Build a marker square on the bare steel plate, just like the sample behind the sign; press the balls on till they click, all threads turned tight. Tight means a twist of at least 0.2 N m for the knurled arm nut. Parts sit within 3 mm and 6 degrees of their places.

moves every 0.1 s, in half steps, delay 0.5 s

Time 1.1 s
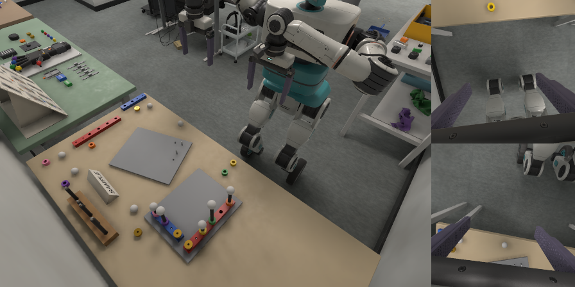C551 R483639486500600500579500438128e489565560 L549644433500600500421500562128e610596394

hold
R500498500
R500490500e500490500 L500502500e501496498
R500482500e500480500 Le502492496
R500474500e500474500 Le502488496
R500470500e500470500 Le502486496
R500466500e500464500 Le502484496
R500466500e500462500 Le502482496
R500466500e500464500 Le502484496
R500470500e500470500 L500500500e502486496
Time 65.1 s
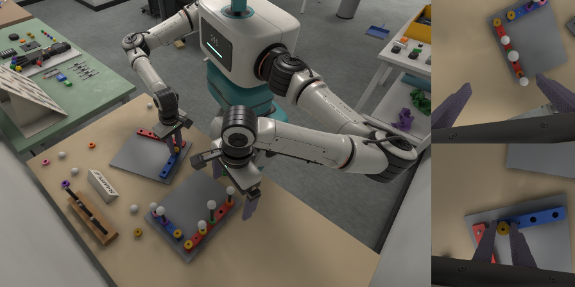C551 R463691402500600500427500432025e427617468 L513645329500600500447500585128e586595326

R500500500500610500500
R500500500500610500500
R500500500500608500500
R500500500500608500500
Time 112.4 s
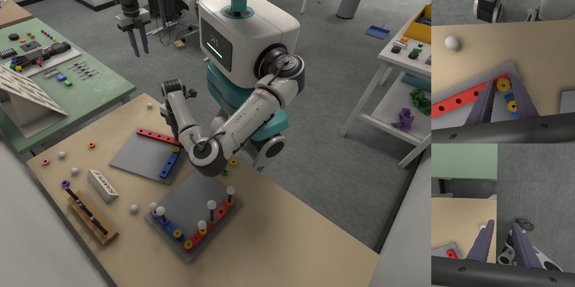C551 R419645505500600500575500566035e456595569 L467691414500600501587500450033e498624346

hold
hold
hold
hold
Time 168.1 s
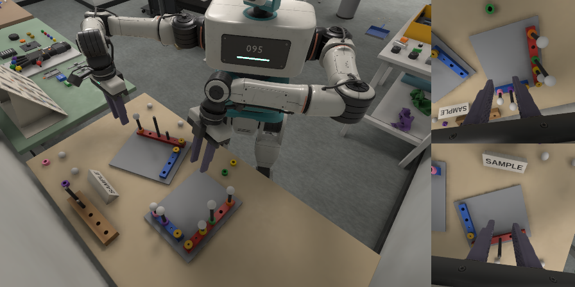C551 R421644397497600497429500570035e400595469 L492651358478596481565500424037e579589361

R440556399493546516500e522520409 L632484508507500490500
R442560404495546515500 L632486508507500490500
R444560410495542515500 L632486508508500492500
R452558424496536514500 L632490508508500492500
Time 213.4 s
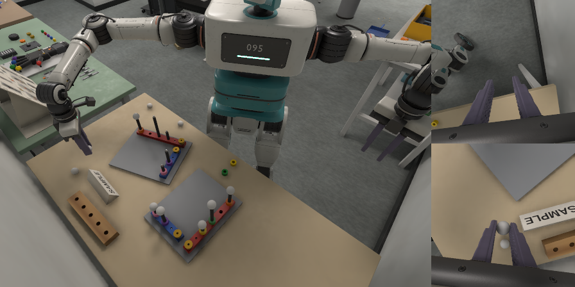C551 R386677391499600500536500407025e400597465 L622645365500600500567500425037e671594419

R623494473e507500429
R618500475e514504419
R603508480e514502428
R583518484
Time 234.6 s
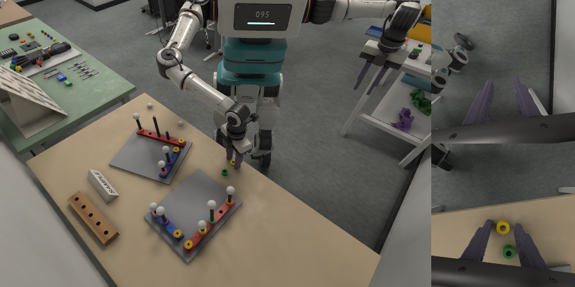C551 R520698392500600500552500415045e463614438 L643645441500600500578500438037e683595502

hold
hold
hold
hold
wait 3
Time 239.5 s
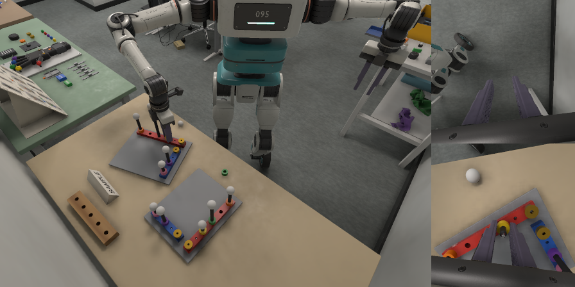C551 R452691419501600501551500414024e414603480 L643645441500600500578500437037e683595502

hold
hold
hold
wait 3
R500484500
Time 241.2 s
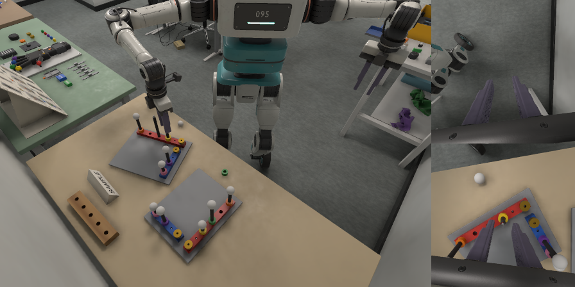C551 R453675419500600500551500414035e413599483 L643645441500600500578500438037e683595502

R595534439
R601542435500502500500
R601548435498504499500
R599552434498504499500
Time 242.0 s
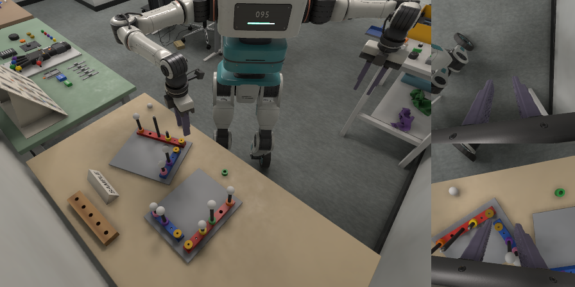C551 R476664404500600501549501413045e426597460 L643645441500600500578500438037e683595502

R560554459
R535542474496502498500
R516530488
R503514493
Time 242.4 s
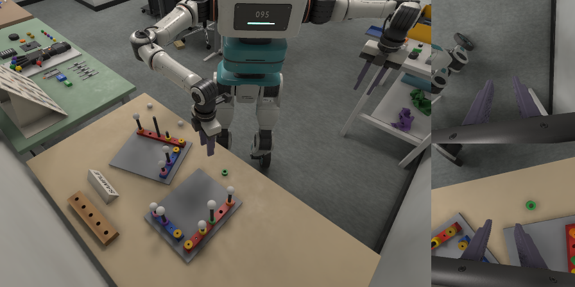C551 R497676390500600502547501412045e446602444 L643645441500600500578500437037e683595502

R501504498
hold
hold
R500514500
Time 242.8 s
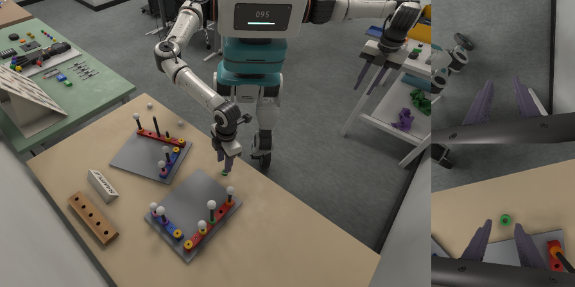C551 R511686382500600502546502411045e463608437 L643645441500600500578500437037e683595502

R500528500
R499534502
R500534500
R500528500
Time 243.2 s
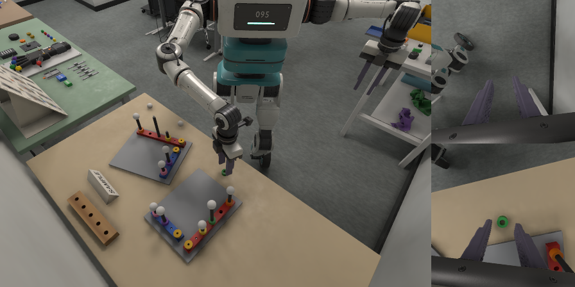C551 R512689381500600500545500411045e464609437 L643645441500600500578500437037e683595502

R498518499
R498510499
hold
hold
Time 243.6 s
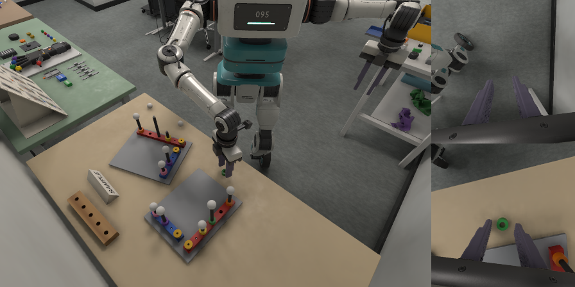C551 R512693381500600500545500411045e464611437 L643645441500600500578500438037e683595502

R502500501500500500476
hold
hold
hold
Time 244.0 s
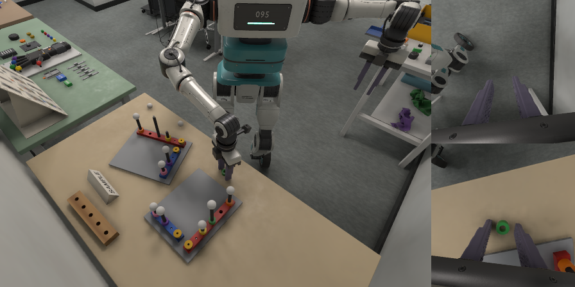C551 R512698381500600500545500411045e465614437 L643645441500600500578500438037e683595502

hold
hold
hold
hold
R497484501
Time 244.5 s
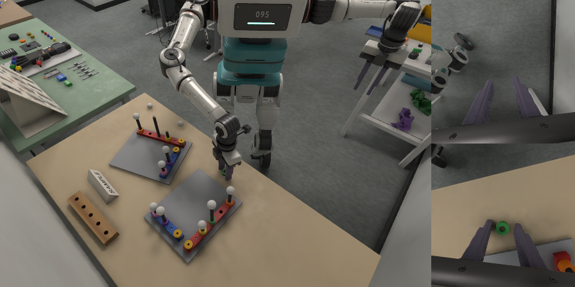C551 R512698381500600500545500411032e466614437 L643645441500600500578500438037e683595502

R494466504
R474444515
R453428527
R429422541
R416424551
R408430556502502501500
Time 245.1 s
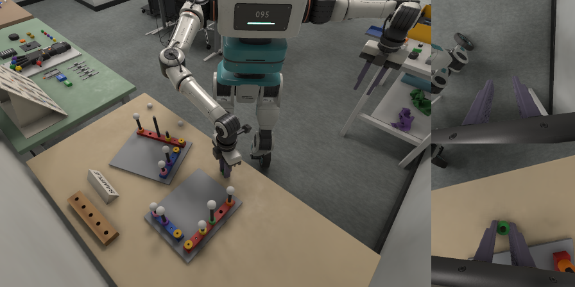C551 R512697381500600500545500411023e465613437 L643645441500600500578500438037e683595502

R404436558
R401440561
R399442560
R398448562503502499500
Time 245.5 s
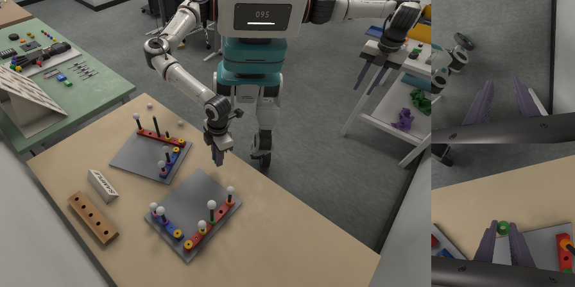C551 R502683386500600499545499411023e451605441 L643645441500600500578500437037e683595502

R397452564
R396460563
R397468560
R411484553
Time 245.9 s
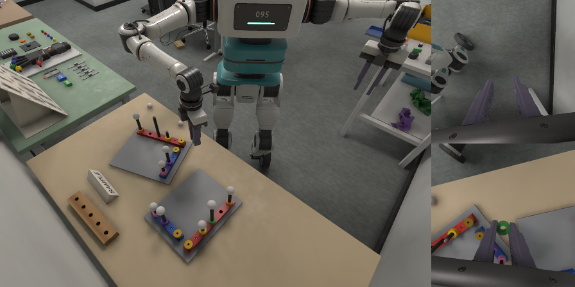C551 R481668399500600499544499410023e430599455 L643645441500600500578500438037e683595502

R431500542502502501500
R457514527
R479520513
R491516505
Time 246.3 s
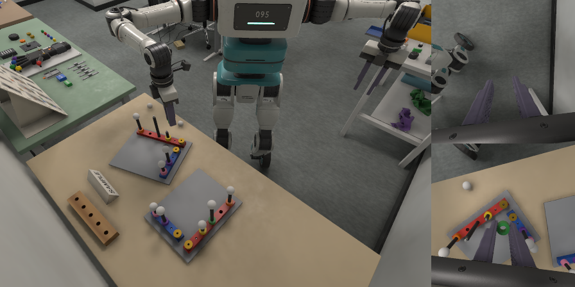C551 R459657413501600499544499410023e416595475 L643645441500600500578500438037e683595502

hold
hold
hold
R501504498
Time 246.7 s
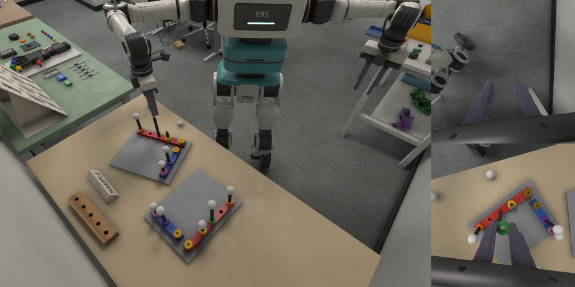C551 R443656422501600500543499410023e410596490 L643645441500600500578500438037e683595502

R500508500
R500510500
R500510500
R498510499
R498510499
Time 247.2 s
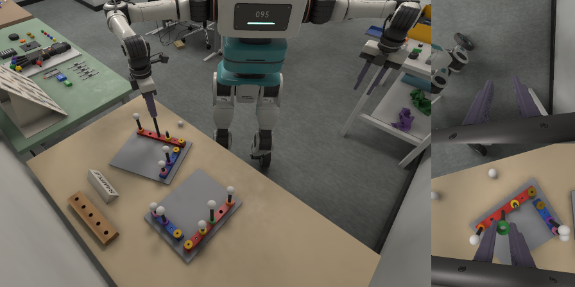C551 R442658423500600500543500410023e410596491 L643645441500600500578500438037e683595502

R500512500
R502514501
R502518501
R500524500
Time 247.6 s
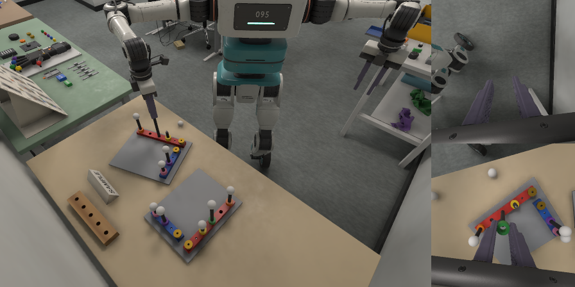C551 R442660423500600500543500410023e410597491 L643645441500600500578500437037e683595502

R500542500
R500562500e500504496
R500570500
R498570499
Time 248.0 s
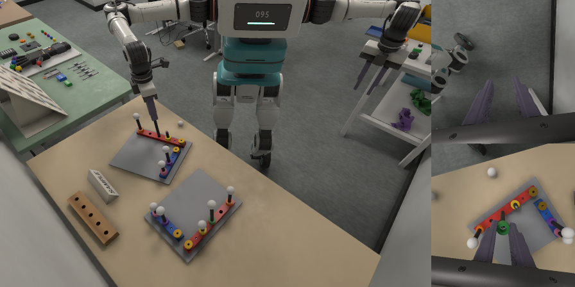C551 R442663423500600500543500410023e410597491 L643645441500600500578500437037e683595502

R499572502
R500568500
R501548498
R500528500
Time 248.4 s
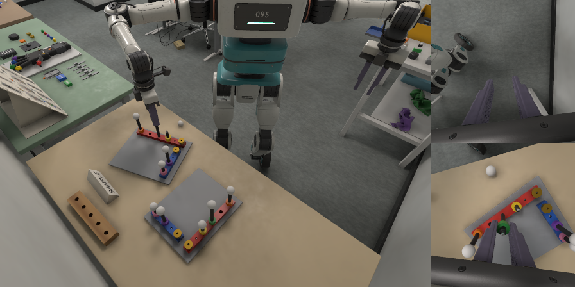C551 R442673423500600500543500410023e410598490 L643645441500600500578500437037e683595502

hold
R500502500
hold
hold
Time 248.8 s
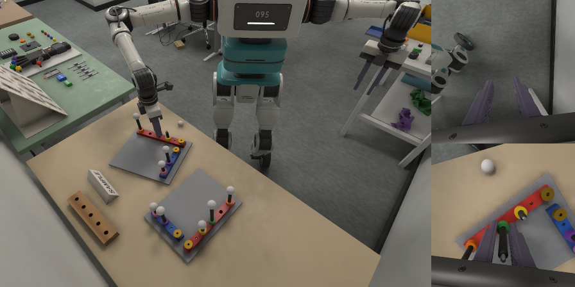C551 R442688423500600500543500410023e411601488 L643645441500600500578500437037e683595502

R500500500500500500512
hold
hold
hold
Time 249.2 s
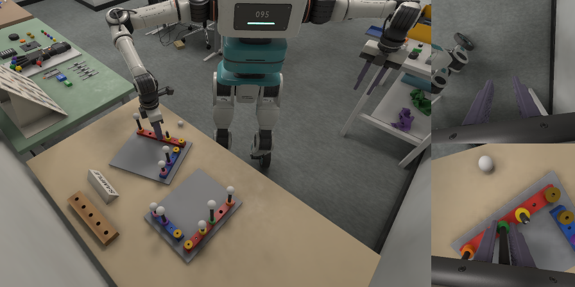C551 R442692423500600500543500410023e411602488 L643645441500600500578500438037e683595502

hold
hold
R500486500
R500470500
R500444500
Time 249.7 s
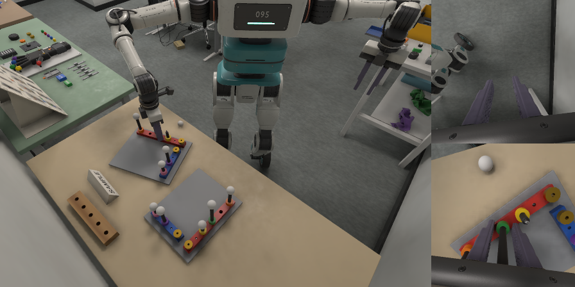C551 R442692423500600500543500410035e411602488 L643645441500600500578500438037e683595502

R500422500
R500404500
R500396500
R500402500
R504414502502500501510
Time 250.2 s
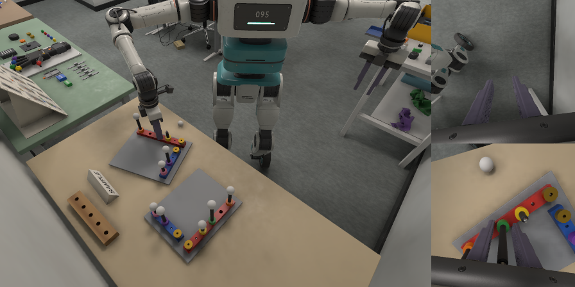C551 R442689423500600500543500410035e411602488 L643645441500600500578500438037e683595502

R512440512
R524470526
R536506542500498500500
R545536552
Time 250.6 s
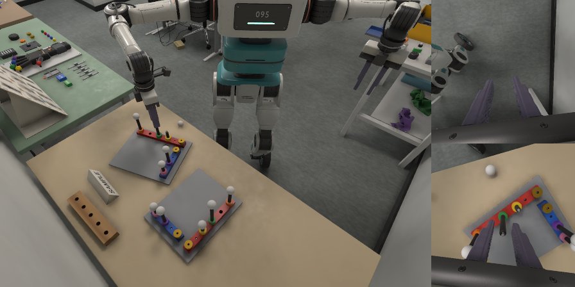C551 R442668423500600500543500410035e410598491 L643645441500600500578500438037e683595502

R547562556
R548576554501498498500
R545586551
R539588546
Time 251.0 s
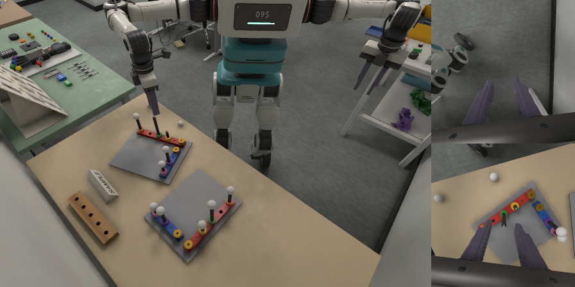C551 R445655426500600500543500410045e410596492 L643645441500600500578500437037e683595502

R528580532e501508494
R519568521
R510548511500498500500
R505532504
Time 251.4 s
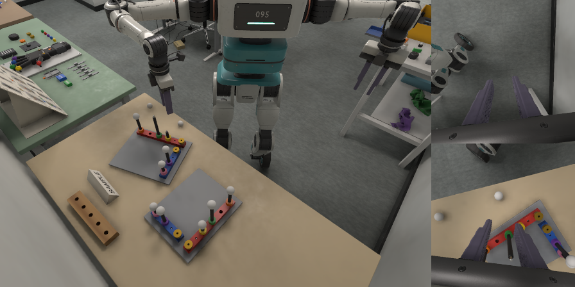C551 R455667437500600500544500410045e409598497 L643645441500600500578500437037e683595502

R500514500
hold
hold
hold
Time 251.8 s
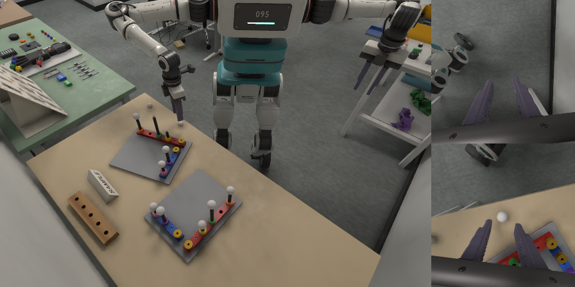C551 R462685445500600500544500410045e409600496 L643645441500600500578500438037e683595502

R500514500
R500528500
R500534500
R500534500
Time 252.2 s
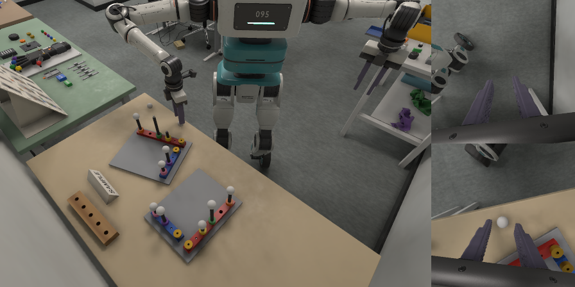C551 R462689446500600500545500411045e409601495 L643645441500600500578500437037e683595502

R498526499
R500518500
R500508500
R500502500
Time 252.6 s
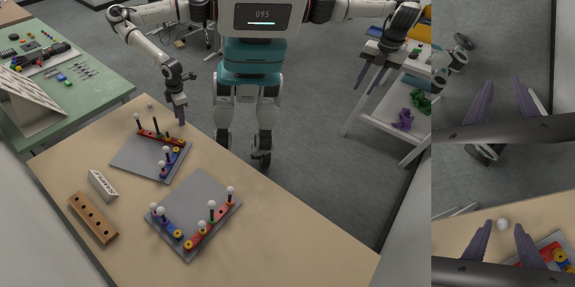C551 R462693446500600500545500411045e409602494 L643645441500600500578500438037e683595502

hold
R500500500500500500460
R500500500500500500460
R500500500500500500460
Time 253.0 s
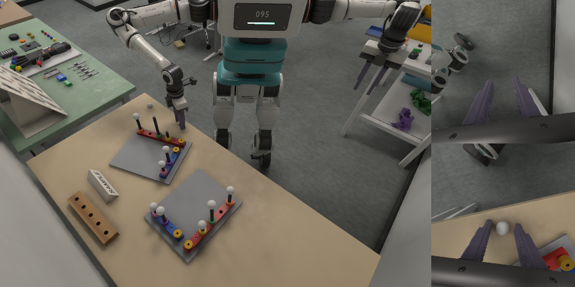C551 R462698446500600500545500411045e410604492 L643645441500600500578500438037e683595502

hold
hold
R500500500500500500474
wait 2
R500486500
R500470500
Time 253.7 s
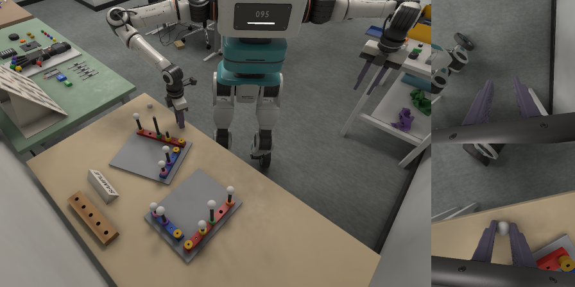C551 R462698446500600500545500411026e410604492 L643645441500600500578500438037e683595502

R499448497
R497432492
R489430471
R480434445502502501500
R473442423
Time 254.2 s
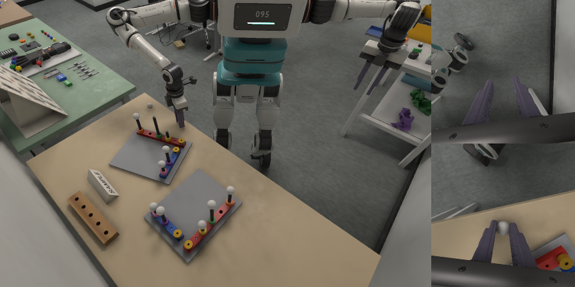C551 R462696446500600500545500411025e410603493 L643645441500600500578500437037e683595502

R470454410500502500500e513490451
R473474418e514490454
R477492433497502501500
R484508458
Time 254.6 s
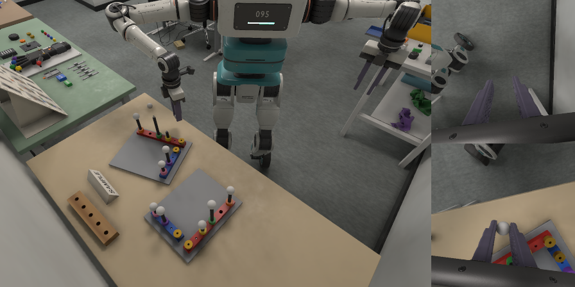C551 R460682441500600500545500411025e409600495 L643645441500600500578500438037e683595502

R492516479
R496512494
R500504500500500500500
hold
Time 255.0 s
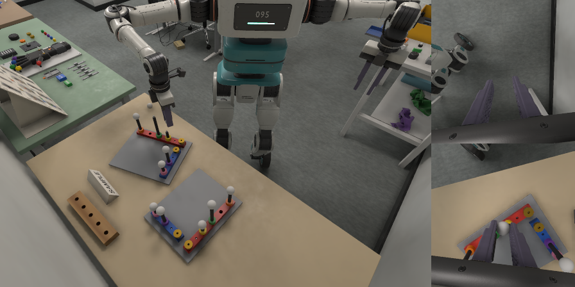C551 R454673423500600501544501410025e411598485 L643645441500600500578500437037e683595502

hold
R502506501
R502510501
R499512502
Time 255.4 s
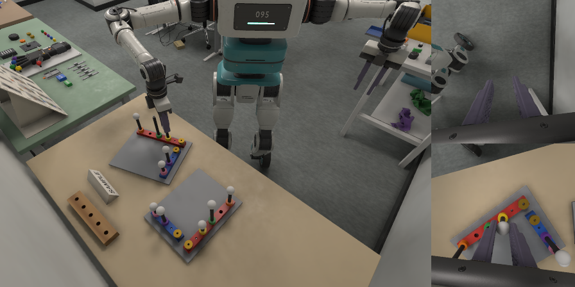C551 R453676419500600500543500410025e413599482 L643645441500600500578500438037e683595502

R497512501
R498510499
R498510499
R500512500
R500514500
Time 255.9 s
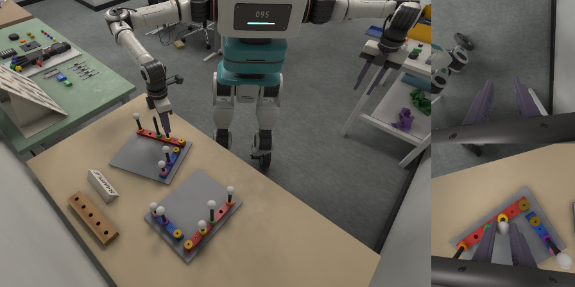C551 R453677419500600500543500410025e413599482 L643645441500600500578500437037e683595502

hold
hold
hold
R501512503
